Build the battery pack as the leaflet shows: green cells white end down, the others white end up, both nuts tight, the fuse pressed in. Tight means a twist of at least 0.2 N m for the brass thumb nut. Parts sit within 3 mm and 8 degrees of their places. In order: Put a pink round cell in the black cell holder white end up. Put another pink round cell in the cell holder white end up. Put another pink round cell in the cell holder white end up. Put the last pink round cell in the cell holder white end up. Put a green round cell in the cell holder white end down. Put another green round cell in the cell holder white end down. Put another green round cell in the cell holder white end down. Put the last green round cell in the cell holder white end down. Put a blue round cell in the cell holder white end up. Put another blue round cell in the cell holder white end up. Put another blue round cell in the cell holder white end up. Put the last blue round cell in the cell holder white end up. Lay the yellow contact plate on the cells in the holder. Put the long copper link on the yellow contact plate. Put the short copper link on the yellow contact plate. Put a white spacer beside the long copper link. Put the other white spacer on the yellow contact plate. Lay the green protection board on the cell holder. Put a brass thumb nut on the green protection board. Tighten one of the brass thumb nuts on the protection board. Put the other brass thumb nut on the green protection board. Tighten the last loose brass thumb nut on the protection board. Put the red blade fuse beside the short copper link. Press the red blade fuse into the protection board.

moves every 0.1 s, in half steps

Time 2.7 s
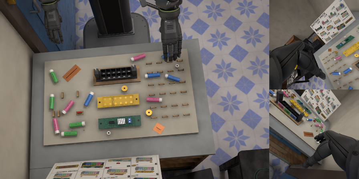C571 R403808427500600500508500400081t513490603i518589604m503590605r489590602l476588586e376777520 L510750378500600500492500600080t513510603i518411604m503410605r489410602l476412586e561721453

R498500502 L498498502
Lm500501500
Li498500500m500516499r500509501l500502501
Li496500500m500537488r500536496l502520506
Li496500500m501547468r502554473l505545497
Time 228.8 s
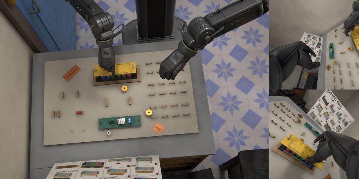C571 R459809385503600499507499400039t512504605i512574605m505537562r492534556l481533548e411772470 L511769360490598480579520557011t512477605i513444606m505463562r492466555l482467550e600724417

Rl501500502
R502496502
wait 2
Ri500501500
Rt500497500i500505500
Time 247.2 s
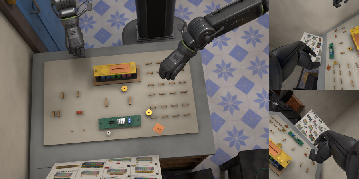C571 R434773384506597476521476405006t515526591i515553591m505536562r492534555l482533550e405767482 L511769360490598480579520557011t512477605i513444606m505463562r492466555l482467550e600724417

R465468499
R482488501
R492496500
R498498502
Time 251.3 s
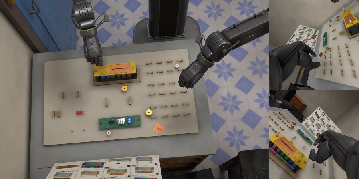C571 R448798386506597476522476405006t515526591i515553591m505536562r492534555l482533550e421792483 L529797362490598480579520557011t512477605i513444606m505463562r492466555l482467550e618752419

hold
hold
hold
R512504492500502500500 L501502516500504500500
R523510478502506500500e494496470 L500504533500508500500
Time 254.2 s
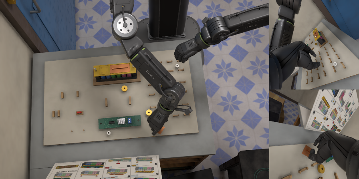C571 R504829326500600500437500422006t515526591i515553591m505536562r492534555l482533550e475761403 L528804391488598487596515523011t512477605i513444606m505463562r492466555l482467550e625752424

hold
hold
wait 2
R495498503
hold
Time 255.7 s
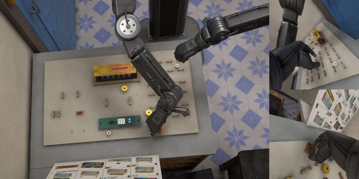C571 R503836327501600502437502423006t515526591i515553591m505536562r492534555l482533550e477765404 L528805391488598487596515523011t512477605i513444606m505463562r492466555l482467550e625752424

R499516504
hold
hold
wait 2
Rt500505500i500495501
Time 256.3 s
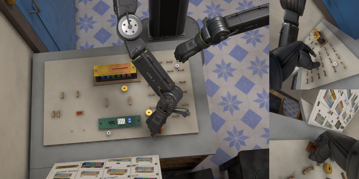C571 R503838327501600501437501423006t515526591i515553591m505536562r492534555l482533550e478766405 L528805391488598487596515523011t512477605i513444606m505463562r492466555l482467550e625752424

hold
Ri500495500
Rt500503500i501495500
Ri501495500
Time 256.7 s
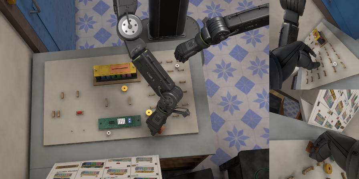C571 R503837327501600501437501423000t515531591i515547592m505536562r492534555l482533550e478766405 L528805391488598487596515523011t512477605i513444606m505463562r492466555l482467550e625752424

Rt500498500i501495500
Rt500500499i500499499
Rt500503497i500498497m500500498r500500498l500500498
R499496504m500500497l501500498
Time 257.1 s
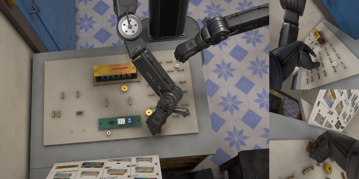C571 R503838327501600501437501423000t515531590i516544591m505536562r492534555l482533549e478766405 L528805391488598487596515523011t512477605i513444606m505463562r492466555l482467550e625752424

R499492504t501505498i501497498r500500497
R499486504m500500497l501500498
R497480504i500497499m500500497r499500498
R497478504t500503499r499500498l500500498
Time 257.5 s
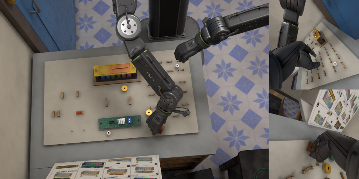C571 R503836327501600501437501423000t515532590i516544591m506537558r492534552l483533547e477765404 L528805391488598487596515523011t512477605i513444606m505463562r492466555l482467550e625752424

R497480504i500496499m500500497r500500498l500500498
R499484504r500500498
hold
hold
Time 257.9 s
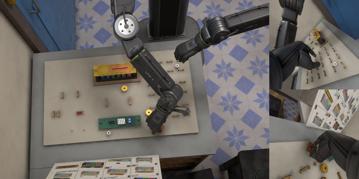C571 R503834327501600501437501423000t514532590i516544592m506537555r492534550l482533545e475764404 L528805391488598487596515523011t512477605i513444606m505463562r492466555l482467550e625752424

hold
hold
R495484507500498500500
R489472514
R469462533498492500500
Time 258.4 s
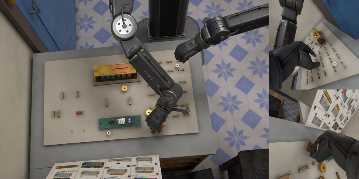C571 R502832328500600501437501422000t514532590i516544592m506537555r492533550l482533545e472763403 L528805391488598487596515523011t512477605i513444606m505463562r492466555l482467550e625752424

R449460555498486502500e383470504
R424462577496480501500e353452514
R410466597498474502500e341446531
R402470607498468502500e338450550
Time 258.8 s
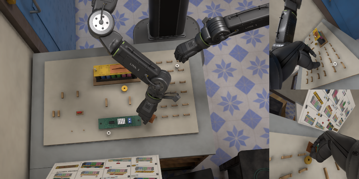C571 R492825338499600498445498416000t514532590i516544592m506537555r492533550l482533545e450756405 L528805391488598487596515523011t512477605i513444606m505463562r492466555l482467550e625752424

R399472613498464502500
R399472613496462501500
R401472611496460501500
R404472610496460501500
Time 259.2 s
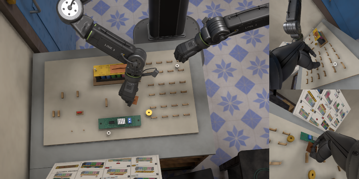C571 R475821355499600494464494407000t514532590i516544592m506537555r492533550l482533545e424751418 L528805391488598487596515523011t512477605i513444606m505463562r492466555l482467550e625752424

R404472610496462501500
R402472609496464501500
R402474609496466501500
R409480601496472499500
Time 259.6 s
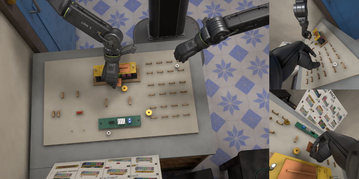C571 R461817370500600491482491402000t514532590i516544592m506537555r492533550l482533545e406746441 L527805391488598487596515523011t512477605i513444606m505463562r492466555l482467550e625752424

R422488587496478499500
R445502565498484500500
R465512542
R484514521t501503499i501496497m500501499r500501499l500501499
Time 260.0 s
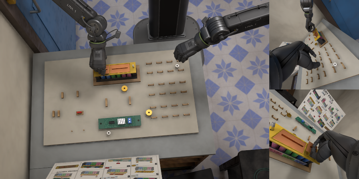C571 R448816384501599489495489401000t514532590i516544592m506537555r492533550l482533545e399743459 L527804392488598486596515523011t512477605i513444606m505463562r492466555l482467550e625752424

R494508509
hold
hold
hold
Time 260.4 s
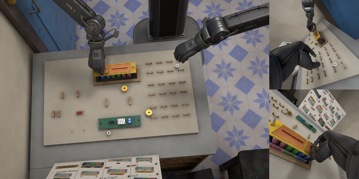C571 R447817385501599490495490401000t515532590i516544591m506538554r492534549l482534544e398743460 L527805391488598487596515523011t512477605i513444606m505463562r492466555l482467550e625752424

Rr500501499
hold
R504498501
hold
R504498501
hold
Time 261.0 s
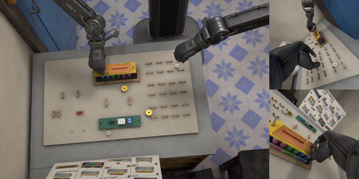C571 R448817385501599490495490401000t515532590i516544591m506538554r492535548l482534544e399743460 L527805391488598487596515523011t512477605i513444606m505463562r492466555l482467550e625752424

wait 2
R502498500
R502498500500498500500
R502500498502498500500
R502504500
R504506501
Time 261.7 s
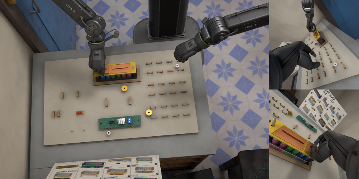C571 R448818384501600490496490401000t515532590i516544591m506538554r492535548l482534544e399743459 L527805391488598487596515523011t512477605i513444606m505463562r492466555l482467550e625752424

R502506502
R502504502
R502504502
hold
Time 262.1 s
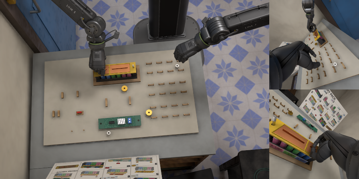C571 R448819384501600491496491401000t515532590i516544591m506538554r492535548l482534544e399743459 L527805391488598487596515523011t512477605i513444606m505463562r492466555l482467550e625752424

hold
hold
R502500502
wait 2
R499502504
hold
R500504502502500502500
R502504502
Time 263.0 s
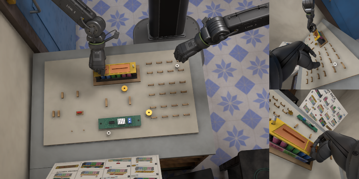C571 R448819385501600491496491401000t515532590i516544591m506538554r492535548l482534544e399743459 L528805391488598487596515523011t512477605i513444606m505463562r492466555l482467550e625752424

hold
R502502502502500500500
hold
hold
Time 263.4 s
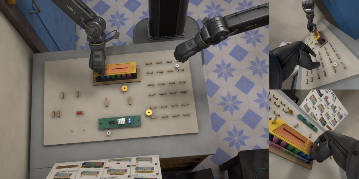C571 R448819385500600492496492400000t515532590i516544591m506538554r492535548l482534544e399743458 L528805391488598486596515523011t512477605i513444606m505463562r492466555l482467550e625752424

hold
hold
R502498502
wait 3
Rt500502500i500497499 Lt500501500i500499500
Rt500501500i500499500
Rt500499500i500501500
Rt500498500i500502500
Rt500497500i500503500
Rt500497500i500503500
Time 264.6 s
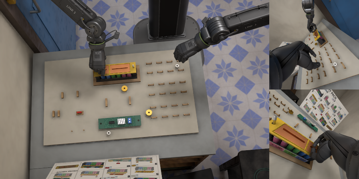C571 R448819385500600492496492400000t514531590i516546591m506538554r492535548l482534544e399743458 L527805391488598487596515523012t512478605i513443606m505463562r492466555l482467550e625752424

Rt500494500i499506500m500499502r500500501l500500501
Rt500493501m500500505r500499504l500500503
Rt500493501i499504500r500499503l500499502
Rt500494501m500500505l501498503
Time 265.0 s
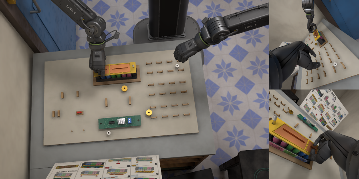C571 R448819385500600492496492400006t514525590i515552592m506537558r492534551l482534546e399743458 L527805391488598487596515523012t512478605i513443606m505463562r492466555l482467550e625752424

R502496502m500499504r500500502l501499503 L502504502
R500484502m500500502 L499516506502498498500
R500464502498498500500m500500502 L497534507507496495500
R502440502494492501500t500502500r500500502l500500501 L492554511512492490500
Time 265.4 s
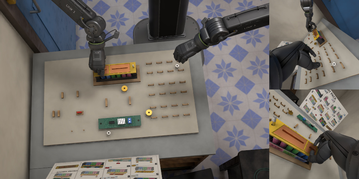C571 R448817385501600492496492400011t514521590i515553592m506537561r492534553l483533549e399743459 L527807392489599488596514524012t512478605i513443606m505463562r492466555l482467550e625754424

R501420504488482500500t500504500l500500501 L489570514515488487500
R501406506482472501500t500504500 L489580514517486485500
R500414508478468500500t500503500r500500501 L491576515517488485500
R502448509478468498500 L494562511
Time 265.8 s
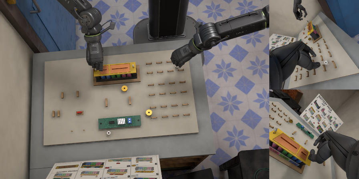C571 R448805385502599485507485401007t514525590i515553592m506537562r492534555l482533550e397740469 L526818393496600496595505530012t512478605i513443606m505463562r492466555l482467550e619760422

R502488509482474499500 L498544508507496493500
R501516506488482498500 L499526504
R501526504494490499500
R501518504
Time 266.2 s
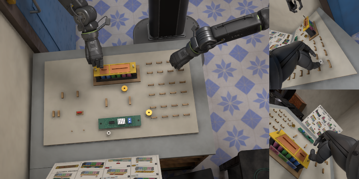C571 R448803385505597476521476405006t514526590i515553592m506537562r492534555l482533550e397739473 L525825395500600501595500533012t512478605i513443606m505463562r492466555l482467550e617763421

hold
hold
R502500502
hold
hold
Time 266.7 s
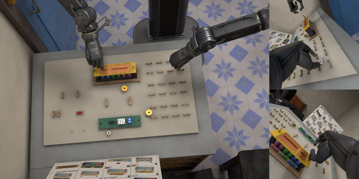C571 R448804386505597476521475406006t514526590i515553592m506537562r492534555l482533550e397739473 L525825395500600500595500533012t512478605i513443606m505463562r492466555l482467550e617763421

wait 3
L504498501
L506498501
hold
hold
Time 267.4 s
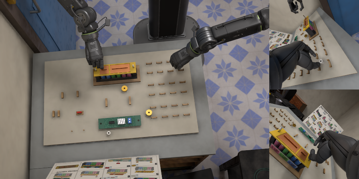C571 R448804386505597476521475405006t514526590i515553592m506537562r492534555l482533550e397739473 L525825394500600500595500533012t512478605i513443606m505463562r492466555l482467550e617763421

hold
L502510502
L502522502
L502534502
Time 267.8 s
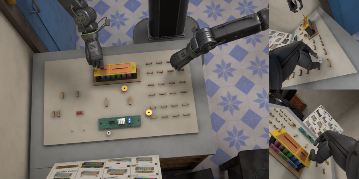C571 R448804386505597476521475405006t514526590i515553592m506537562r492534555l482533550e397739473 L526827394500600500595500533012t512478605i513443606m505463562r492466555l482467550e617763422

L502538502
L502536502
L502528502e494510501
Le496504499
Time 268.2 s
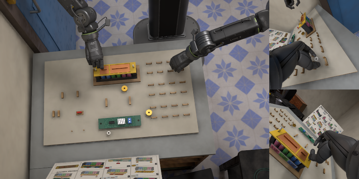C571 R448804386505597476521475405006t514526590i515553592m506537562r492534555l482533550e397739473 L526833394500600500595500533012t512478605i513443606m505463562r492466555l482467550e616766422

hold
hold
hold
Lt500496500i500504500
Lt500494500i500506500
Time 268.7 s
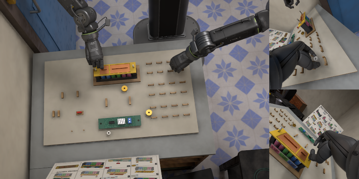C571 R448804386505597476521475405006t514526590i515553592m506537562r492534555l482533550e397739473 L526834394500600500595500533010t512477605i513445606m505463562r492466555l482467550e615766422

Lt500494500i500507500
Lt500494500i500507500
L502500502
Lt501495498i501506498
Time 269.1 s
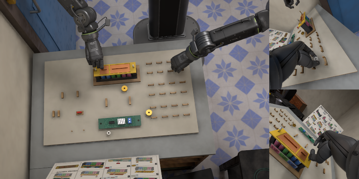C571 R448804386505597476521475405006t514526590i515553592m506537562r492534555l482533550e397739473 L526833394500600500595500533004t512473605i513449607m505463562r492466555l482467550e615766422

Lt501490497i502510496m500500498r500500498l500500498
Lt501489496i502512495m500500497
Lt501487496i502512496r500500497
L500494502m500500497l501500498
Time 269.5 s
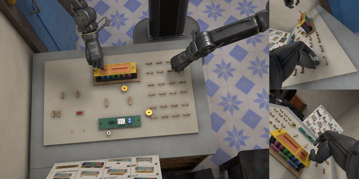C571 R448804386505597476521475405006t514526590i515553592m506537562r492534555l482533550e397739473 L526834394500600500595500533003t512472605i513451605m505463559r492466553l482467548e615766422

L500490502r500500498
L502484502m500500497r500500498l501500498
L502480502
L502480502t502488496m500500497r499500498l500500498
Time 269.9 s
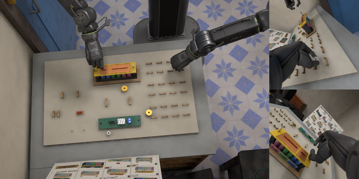C571 R448804386505597476521475405006t514526590i515553592m506537562r492534555l482533550e397739473 L525832395500600500595500533003t512472605i513450606m505463556r492466551l483467546e616766422

L502484502
Lm500500498r500500498l500500498
L502494502
Lm500499498r500499498l500499499
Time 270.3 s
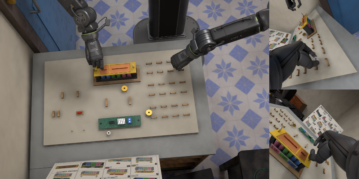C571 R448804386505597476521475405006t514526590i515553592m506537562r492534555l482533550e397739473 L525830395500600500595500533002t512472604i513450606m506463554r492466549l482467544e616765422

hold
hold
L500486502
L492472500t503488497r500499499l500499499
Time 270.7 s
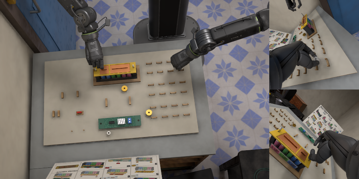C571 R448804386505597476521475405006t514526590i515553592m506537562r492534555l482533550e397739473 L525829395500600500595500533003t512472604i513450606m506462553r492465548l482466544e616764422

L470458496
L444450493
R502498502 L415444488500500502500
L393440484e411482454
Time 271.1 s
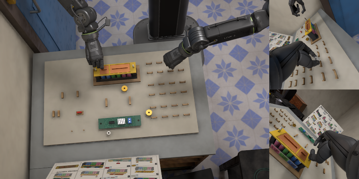C571 R448804386505597476521475405006t514526590i515553592m506537562r492534555l482533550e397739473 L518822393500600500595500533003t513472605i513450606m506462553r492464547l482465543e610762418

L377436482497500504500e395478453
L371436481
L373440484497500504500
L379444485499498504500
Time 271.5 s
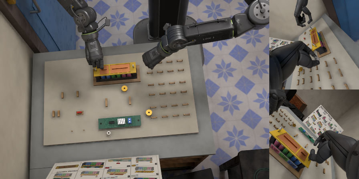C571 R448804386505597476521475405006t514526590i515553592m506537562r492534555l482533550e397739473 L494811389499600500595501532003t513472605i513450606m506462553r492464547l482465543e592759410

L393456485
L410468489
L440488493
L468504496
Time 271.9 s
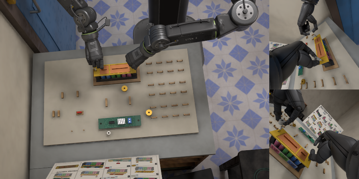C571 R448804386505597476521475405006t514526590i515553592m506537562r492534555l482533550e397739473 L481806387498600500594501533003t513472605i513450606m506462553r492464547l482465543e577757409

hold
hold
L502502502498500502500
L502500502
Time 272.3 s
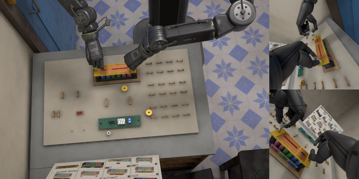C571 R448804386505597476521475406006t514526590i515553592m506537562r492534555l482533550e397739473 L479808387498600500594502533003t513472605i513450606m506462553r492464547l482465543e575758409

hold
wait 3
L502502502500500498500
L502504502
L502504502498500498500
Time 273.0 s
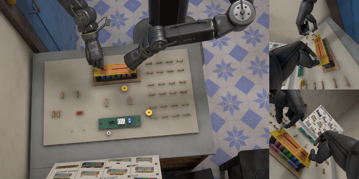C571 R448804386505597476521475405006t514526590i515553592m506537562r492534555l482533550e397739473 L479808387498600499594502533003t513472605i513450606m506462553r492464547l482465543e575758409

L502506502
L502508502
L502510502
L502510502
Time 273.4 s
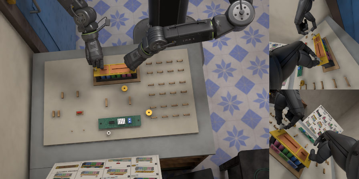C571 R448804386505597476521475405006t514526590i515553592m506537562r492534555l482533550e397739473 L479809387499600499594501533003t513472605i513450606m506462553r492464547l482465543e575758409

L502512502
L502512502e496500501
L502512502e496502501
L502510502e495510503
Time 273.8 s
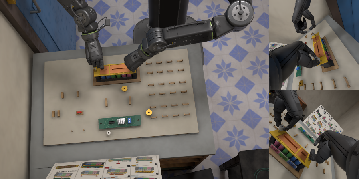C571 R448804386505597476521475406006t514526590i515553592m506537562r492534555l482533550e397739473 L479811387499600499594502533003t513472605i513450606m506462553r492464547l482465543e574759409

L504512503e497520506
L502510502e497524507
L504512503e497522507
L501512504e495520507
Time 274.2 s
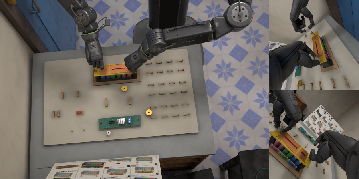C571 R448804386505597476521475405006t514526590i515553592m506537562r492534555l482533550e397739473 L479814387499600499594501533003t513472605i513450606m506462553r492464547l482465543e574762410

L502508502e495510503
hold
hold
Lt501488496
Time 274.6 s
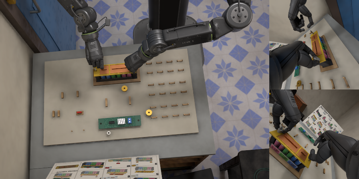C571 R448804386505597476521475405006t514526590i515553592m506537562r492534555l482533550e397739473 L479815387499600499594501533003t513472605i513450606m506462553r492464547l482465543e574764411

hold
hold
Rt500499501i499501502
Rt500495506i498509509
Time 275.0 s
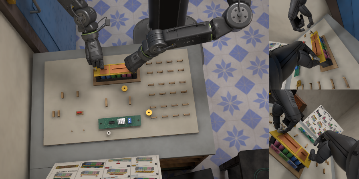C571 R448804386505597476521475405006t514526591i515553592m506537562r492534555l482533550e397739473 L479815387499600499594501533003t513472605i513450606m506462553r492464547l482465543e574763411

Rt500481513i498522513
Rt499470513i498530510
Rt500471507i500526503
Rt499481500
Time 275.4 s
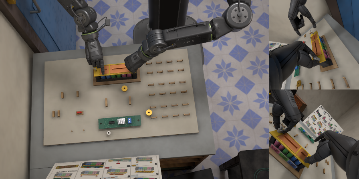C571 R448804386505597476521475405049t514498605i512584605m506537562r492534555l482533550e397739473 L479815387499600499594501533003t513472605i513450606m506462553r492464547l482465543e574763411

Rt499491498
hold
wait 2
Rt500502501i500498501 Lt501490497i501509497
Rt500508501i500492501 Lt500496499i500504499
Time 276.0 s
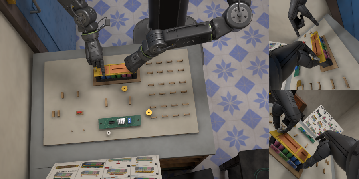C571 R448804386505597476521475405060t513490603i513587604m506537562r492534555l482533550e397739473 L479815387499600499594501533003t513472605i513450606m506462553r492464547l482465543e574763411

Rt500511501i500488501 Lt500501500i500499500
Rt500512501i500488500 Lt500501500
Ri500489500 Lt500501500i500498500
Ri500489500 Lt501502500i500497500
